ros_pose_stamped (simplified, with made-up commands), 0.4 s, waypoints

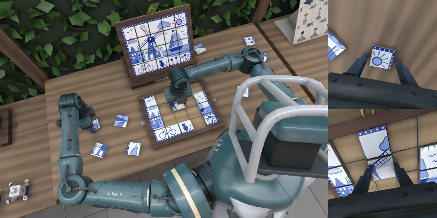R 407 37 32, 0 0 -100, -17 -99 0, 54. L 506 423 24, 0 0 -100, 100 -6 0, 69. Base. Camera 37 261 864, 40 -17 -90, -46 -89 -4
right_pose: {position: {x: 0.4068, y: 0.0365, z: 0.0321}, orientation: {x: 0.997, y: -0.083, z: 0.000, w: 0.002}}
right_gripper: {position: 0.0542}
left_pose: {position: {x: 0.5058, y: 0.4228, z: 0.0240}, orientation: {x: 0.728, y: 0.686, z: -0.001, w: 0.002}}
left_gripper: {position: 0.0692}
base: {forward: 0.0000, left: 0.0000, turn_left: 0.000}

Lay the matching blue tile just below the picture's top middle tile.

right_pose: {position: {x: 0.4070, y: 0.0366, z: 0.0270}, orientation: {x: 0.997, y: -0.083, z: 0.000, w: 0.001}}
right_gripper: {position: 0.0692}
left_pose: {position: {x: 0.5060, y: 0.4227, z: 0.0158}, orientation: {x: 0.728, y: 0.686, z: -0.001, w: 0.002}}
left_gripper: {position: 0.0482}
base: {forward: 0.0000, left: -0.0001, turn_left: 0.000}
